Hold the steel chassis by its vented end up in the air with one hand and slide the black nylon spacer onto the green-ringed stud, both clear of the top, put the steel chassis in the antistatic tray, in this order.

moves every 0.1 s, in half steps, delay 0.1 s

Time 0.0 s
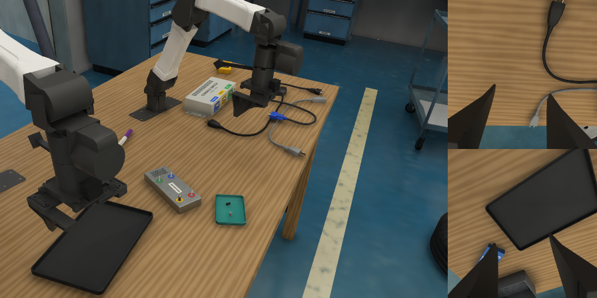C532 R440629390498600502558499582075 L525629510499600500558501582075

hold
R510502504501496498500 L494500495498500499500
R525506508501490496500 L486498488497502497500
R547508519501482490500 L470500477497502495500
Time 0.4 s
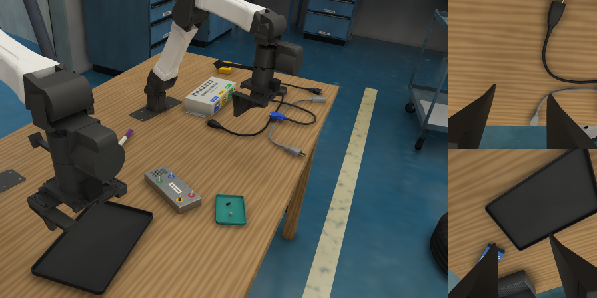C532 R440629390499600502557499582075 L525629509499600499558501582075

R572512533502470486500 L452498464497506492500
R590514543503462481500 L439498452494508489500
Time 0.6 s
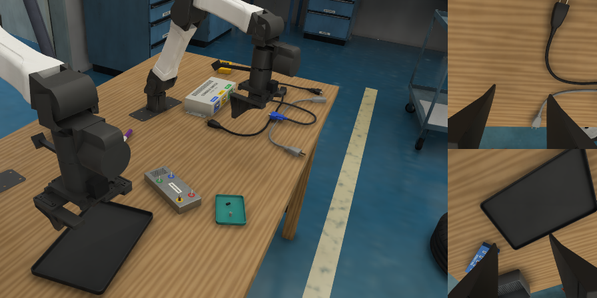C532 R443629392501600502553497585075 L523630508500600499558501581075

R600516550503458479500 L431500445492510488500
R601514551501458477500 L428502445492508488500
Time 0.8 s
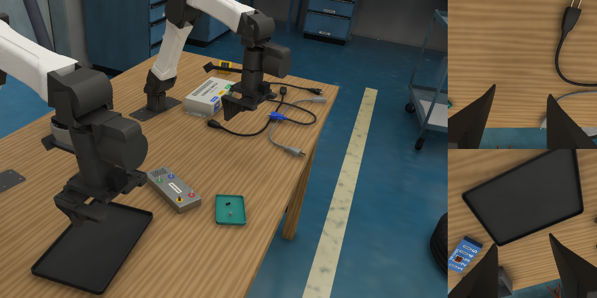C532 R450630396506600504543494590075 L517630503502600497561501579075

R602514554501458477495 L428504445492508488500
R600514555503458476500 L430504447492508488500
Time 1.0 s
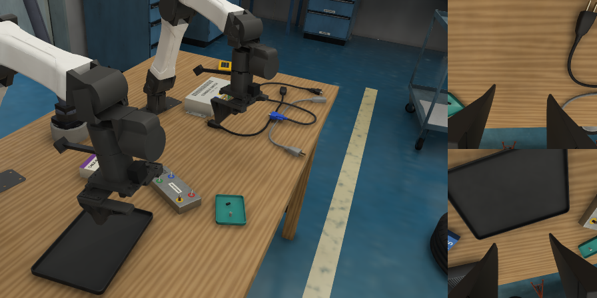C532 R458631400512599505531492595075 L511631498505600495563501578075

R599516557503456476489 L430504447491510486500
R596518557501456477500 L428504448489510488500
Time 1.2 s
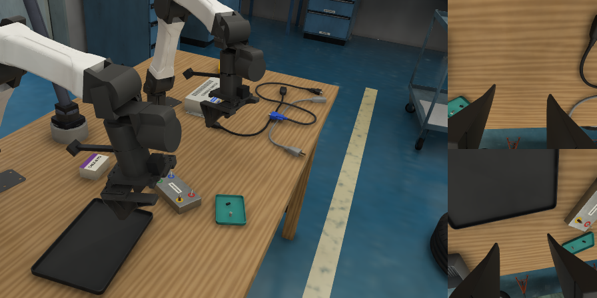C532 R466632405518598508519489598060 L506631493508599493565500576075

R595518559501458477488 L427506450489510488500
R595520561501458477500 L426506451489508488500
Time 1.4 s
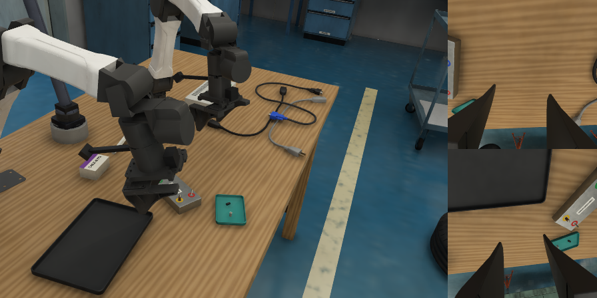C532 R474633409523597510506488599048 L500632489511599489567501574075

R598522561503458476489 L424508453488508487500
R599522563501458474500 L424508453486508488500
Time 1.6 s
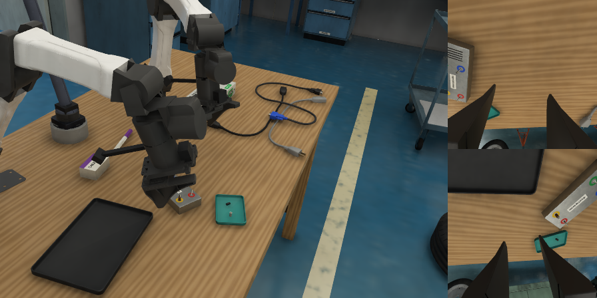C532 R481635414527595514494488599037 L493633485514598486569500572075

R597522563501458474488 L424510453486510488500
R591522563501458474500 L426510454486510488500
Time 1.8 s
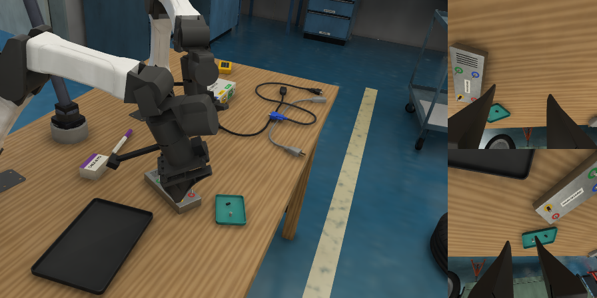C532 R489636419532593517482488598025 L487634480516597483571501570075

R585522561501458474496 L429512457486510488500
R581522557501458474500 L433512461486508488500
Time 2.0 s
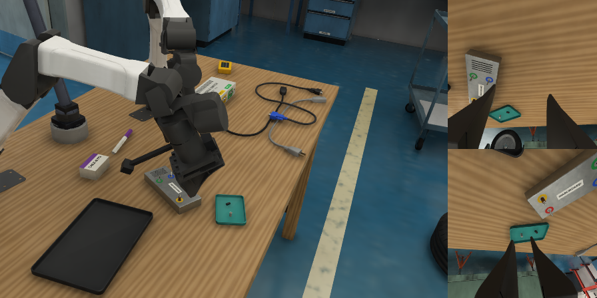C532 R495638424536591522470489595020 L481635476518596479573501568075

R578520554501456474500 L439512463485508487500
R572522552501458474500 L444516467488508487500
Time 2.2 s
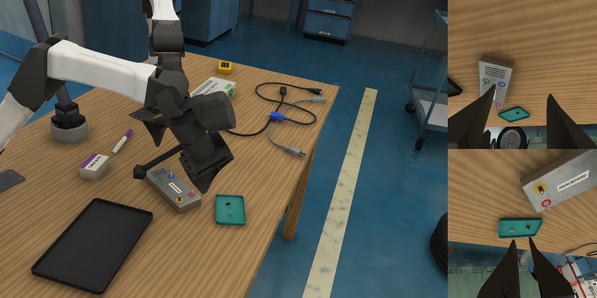C532 R501639428539588526458492590020 L475636473521595475575501566075

R567526548500460476500 L450528469491508486500
R552536540499466480500 L460534476494506489500
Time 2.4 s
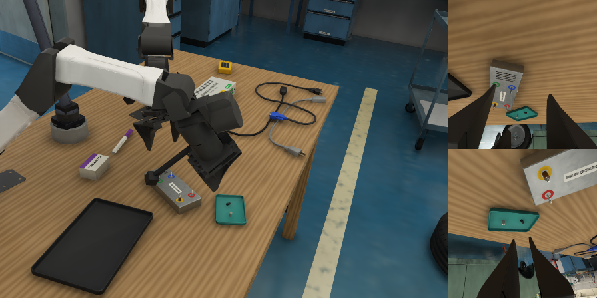C532 R507640432542585531447495585020 L471638470524593471577500564075

R538542530501474487500 L475538481495504493500
R521538521 L486536488
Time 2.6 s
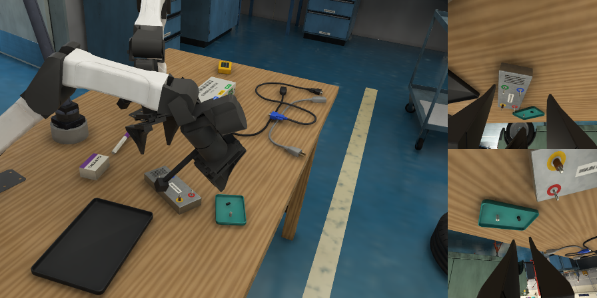C532 R511643435543583535439498579020 L468640468526591468578500563075

R511528512
hold
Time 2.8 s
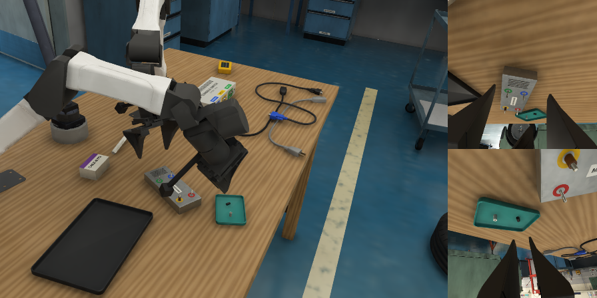C532 R512644436544582536437499577020 L467642467526591467578500562075

hold
L500514500
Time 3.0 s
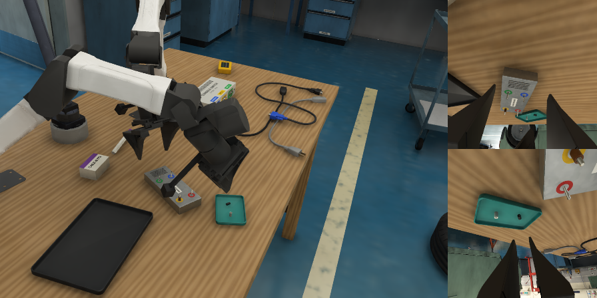C532 R513644436545582536437500577020 L467642467526591467578500562075

R501530508500500506500 L506532490
R503538508499502504496 L514552481500500500500
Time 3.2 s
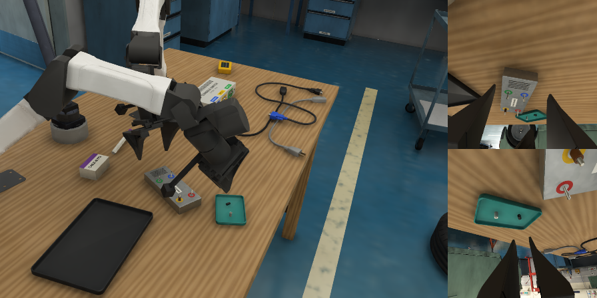C532 R513644436545582536437500577020 L467643466526591467578500562075

R509548511499506504500 L514564478
R515558513500508503500 L514564483
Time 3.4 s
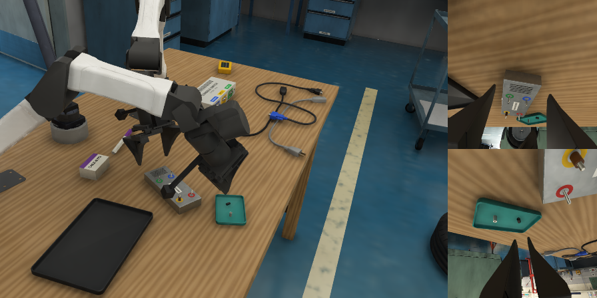C532 R513646437544582536437500578016 L467647464526591467578501562075

R514566515500508503500 L512552489
R508566512500506506500 L510540495
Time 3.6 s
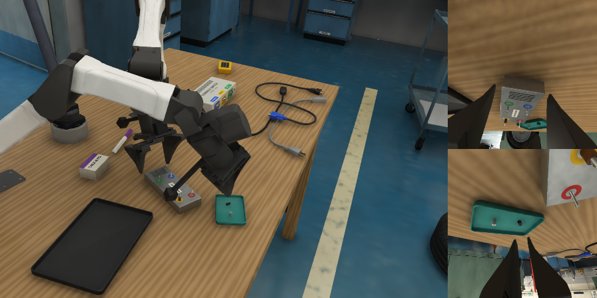C532 R515650438546582535439500579016 L469651463526591466578501562075

R503554508 L506528500
R500542506 L503520503
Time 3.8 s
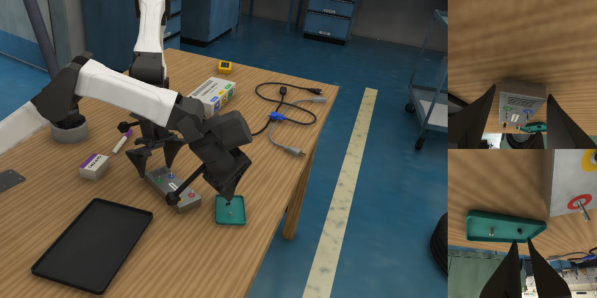C532 R516654438546582534440500580016 L469653462526590466578501562075

R498530506
R498524506
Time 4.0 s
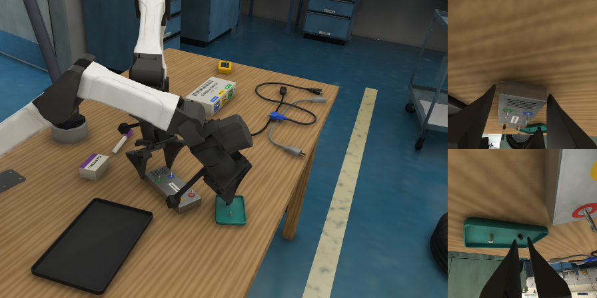C532 R516655438545582534441499580016 L469654462526590466578501562075

hold
hold
R500510503500502500500 L503516505503500503500
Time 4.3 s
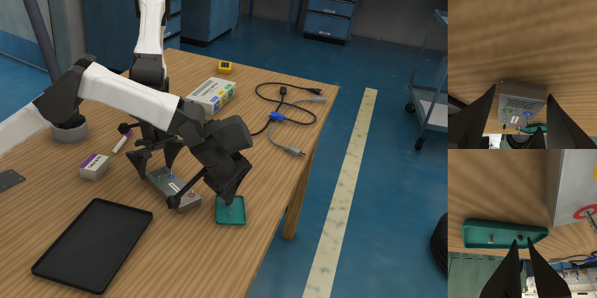C532 R516656438546582534441500580016 L469654462526590466578501562075

R503500503498502499500 L503518505
R500500503498502499500 L505518504
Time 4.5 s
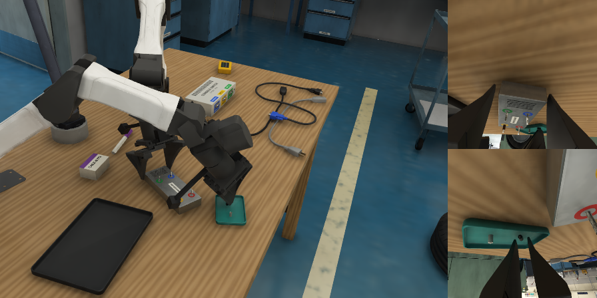C532 R517656438546582534441500581016 L469654462526591466578501562075

R500502503 L505516504
hold
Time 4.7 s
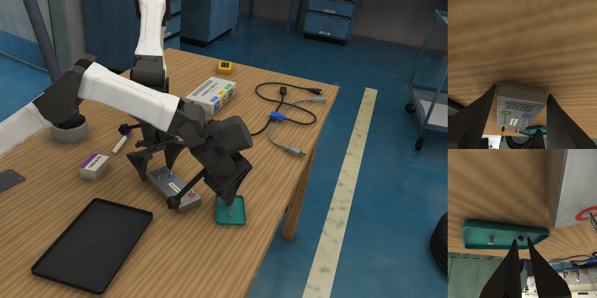C532 R516656438546582534441500581016 L470655462526591466578501562075

L502512504
hold
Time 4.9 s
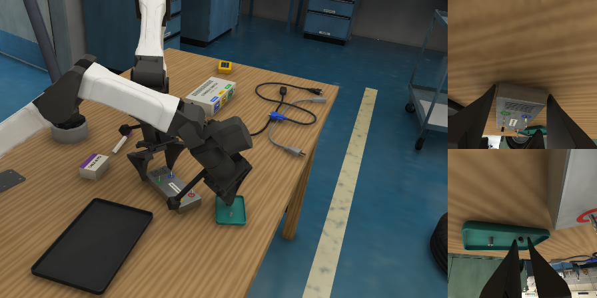C532 R517656438546582534441500581016 L470655462526591466578501562075

R500496503498502499484 L502512504502500501460
L502512504502500501460
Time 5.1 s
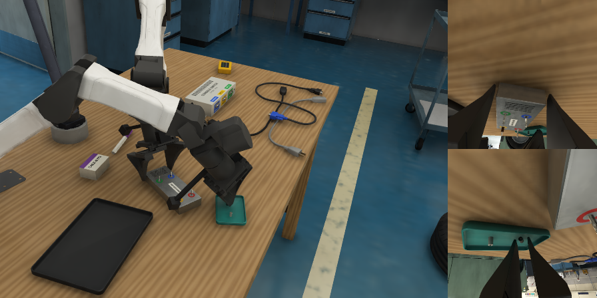C532 R517656438546582534441500581016 L470655462526591466578501562075

L500512503502500501460
L502510504504500501490
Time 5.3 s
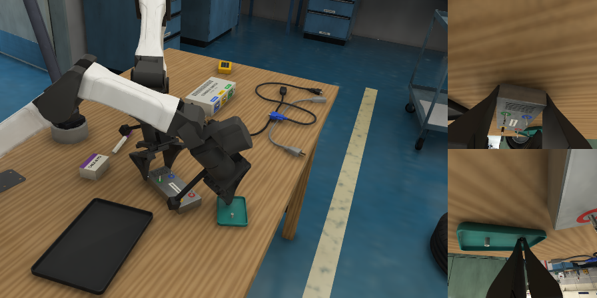C532 R517656438547582534441500581005 L470655462526591466578501562064

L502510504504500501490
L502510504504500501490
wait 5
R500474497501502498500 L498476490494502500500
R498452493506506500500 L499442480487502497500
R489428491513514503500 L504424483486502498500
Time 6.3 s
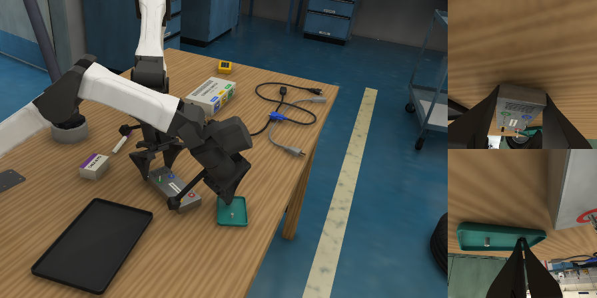C532 R517656438547582533442500581005 L470655462526591466578501562064

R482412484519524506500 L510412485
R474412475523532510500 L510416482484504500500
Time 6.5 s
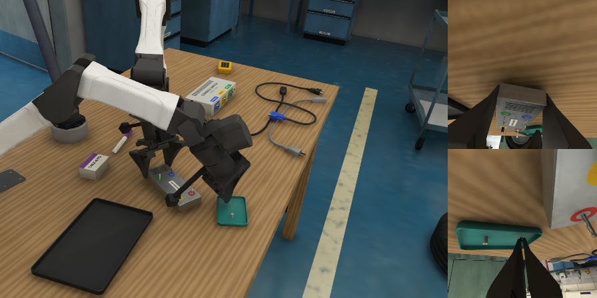C532 R515653438545582535445495583005 L470652463525591467578501562064

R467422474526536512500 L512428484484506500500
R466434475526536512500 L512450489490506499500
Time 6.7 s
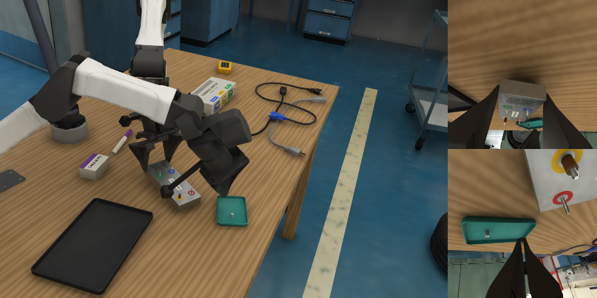C532 R513649437544582536451489586005 L470647463525590465579502561065

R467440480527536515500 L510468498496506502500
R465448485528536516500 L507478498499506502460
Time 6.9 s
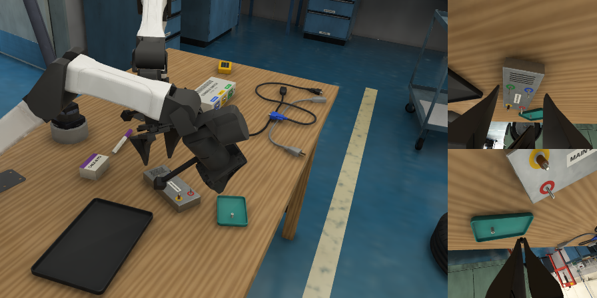C532 R510644434545581537461480590005 L471643462525589461580504560058

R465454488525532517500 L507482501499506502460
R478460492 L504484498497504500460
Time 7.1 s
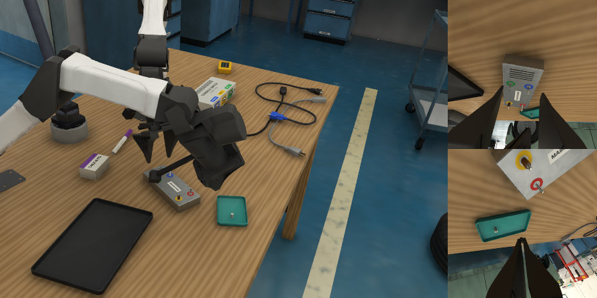C532 R507642433544581539472472592005 L471642462524589461581504559052

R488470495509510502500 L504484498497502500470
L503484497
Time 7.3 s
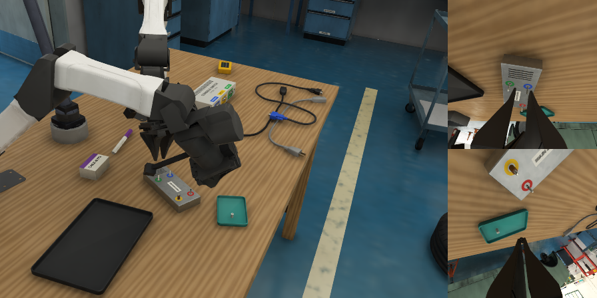C532 R505639432544581540480466592005 L472642462523589461582504557012

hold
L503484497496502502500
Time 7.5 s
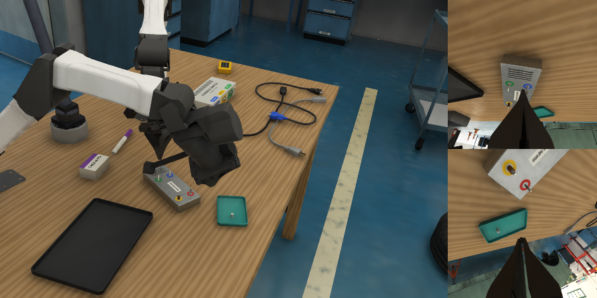C532 R505639432544580540481465592005 L472642462523589462582503557000

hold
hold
